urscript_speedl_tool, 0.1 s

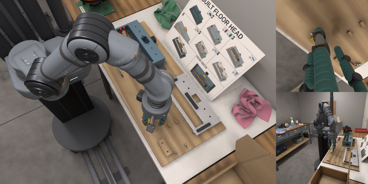R 60 824 286, 0 100 0, 88 0 48, 53. Base. Camera 894, 0 89 45, 100 0 0

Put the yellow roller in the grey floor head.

speedl(in_tool([0.001, -0.009, 0.081, 0.00, 0.01, -0.09]), a=5)
rq_move(150)
set_base([0.000, 0.000, 0.00])
